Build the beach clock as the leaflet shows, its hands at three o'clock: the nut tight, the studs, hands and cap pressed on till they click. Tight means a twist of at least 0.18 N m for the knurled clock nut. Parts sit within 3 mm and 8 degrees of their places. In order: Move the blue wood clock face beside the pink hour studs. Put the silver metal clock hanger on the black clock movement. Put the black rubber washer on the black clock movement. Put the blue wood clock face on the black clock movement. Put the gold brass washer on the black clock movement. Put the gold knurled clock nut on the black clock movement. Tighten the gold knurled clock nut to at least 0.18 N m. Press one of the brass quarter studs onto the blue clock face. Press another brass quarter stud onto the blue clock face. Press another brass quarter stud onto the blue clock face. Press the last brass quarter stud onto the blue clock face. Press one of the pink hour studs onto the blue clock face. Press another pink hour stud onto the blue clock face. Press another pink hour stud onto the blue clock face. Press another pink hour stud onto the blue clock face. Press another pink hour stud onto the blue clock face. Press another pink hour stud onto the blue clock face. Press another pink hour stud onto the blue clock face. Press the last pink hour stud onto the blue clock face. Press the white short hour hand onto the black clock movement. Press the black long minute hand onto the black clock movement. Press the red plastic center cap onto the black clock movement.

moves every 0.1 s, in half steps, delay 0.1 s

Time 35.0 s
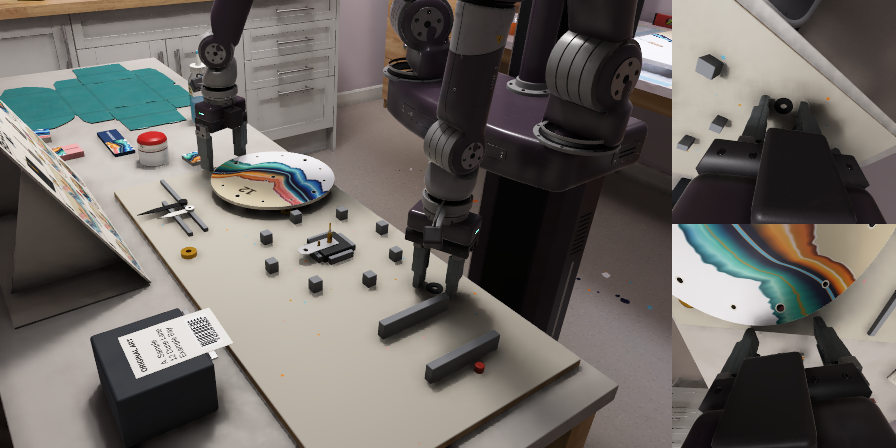C531 R443635532500600500437500423080e478516535 L538638430500600500586500448041e551512438

hold
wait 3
L503498499500500500484
hold
hold
L502500501
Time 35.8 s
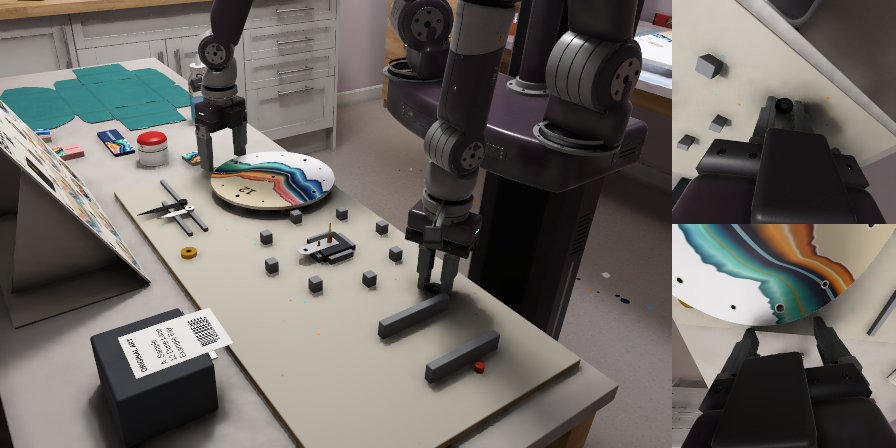C531 R443635532500600500437500423080e478516535 L538637430500600500586500448025e552512438

L502500501499500502494
hold
L503496499
L503488499
L502476501
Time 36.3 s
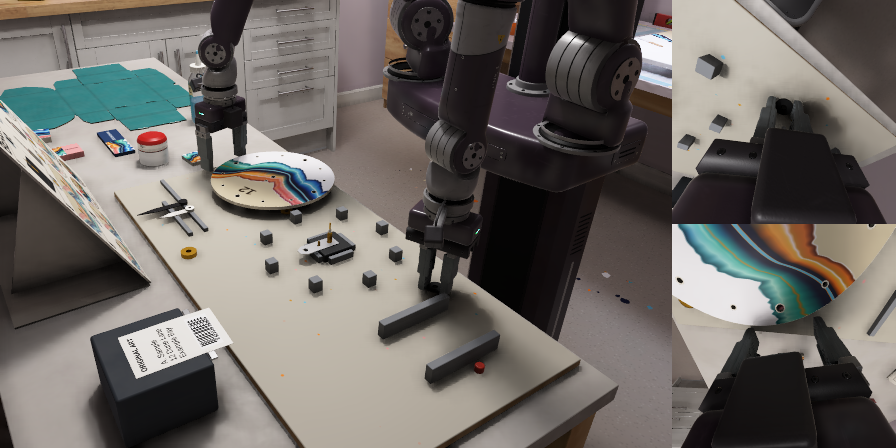C531 R443635532500600500437500423080e478516535 L538637430500600500586500448024e552511439

L502466501
L504464502
L502478501
L502492501
hold
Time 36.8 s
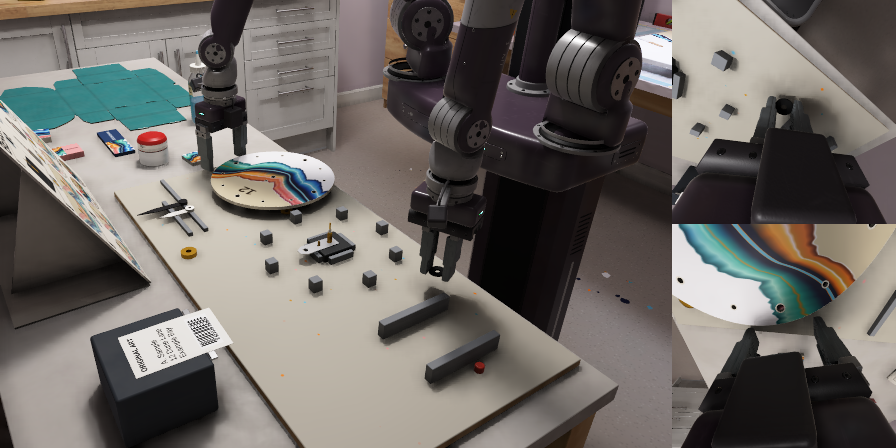C531 R443635532500600500437500423080e478516535 L538630430500600500586500448024e556506441

hold
L491496507500504500500
L476490516500508500500
L455484529500514500500
L437478541502520501500
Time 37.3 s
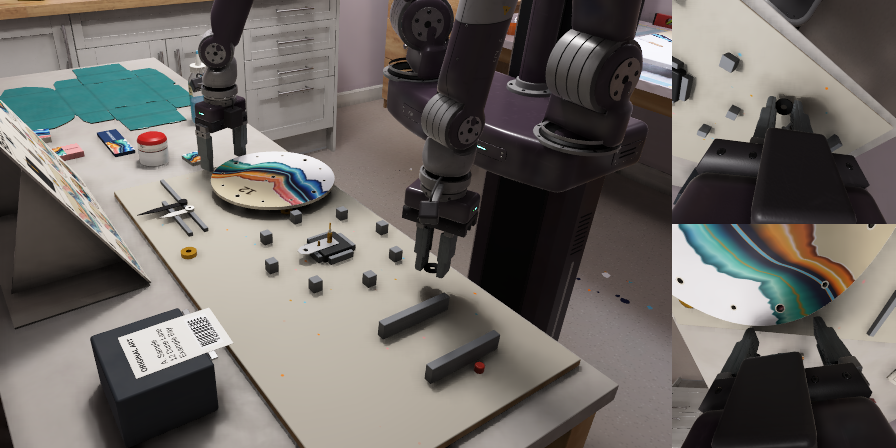C531 R443635532500600500437500423080e478516535 L534629433500600499583499445024e554505445

L427474550502524501500
L422472552502526501500
L420474551502526501500
L420476551502526501500
L425482549502524501500
